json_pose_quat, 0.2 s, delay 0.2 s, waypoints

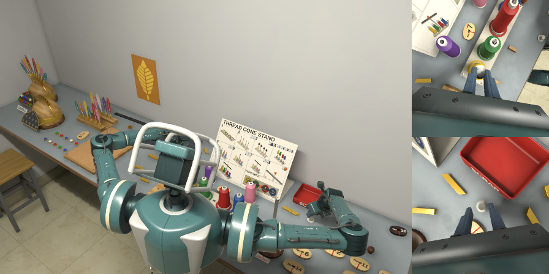R 463 -458 54, 35 22 -91, 54 -84 1, 34. L 502 126 170, -4 -42 -90, -100 9 0, 16. Base. Camera -644 -302 1204, 78 23 -58, 27 -96 -2
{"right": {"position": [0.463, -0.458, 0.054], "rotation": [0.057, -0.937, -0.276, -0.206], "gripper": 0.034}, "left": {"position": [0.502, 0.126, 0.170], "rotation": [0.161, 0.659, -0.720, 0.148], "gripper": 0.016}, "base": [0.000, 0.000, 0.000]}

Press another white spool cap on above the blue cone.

{"right": {"position": [0.464, -0.459, 0.054]}, "left": {"position": [0.502, 0.126, 0.161], "rotation": [0.160, 0.659, -0.719, 0.149], "gripper": 0.000}}
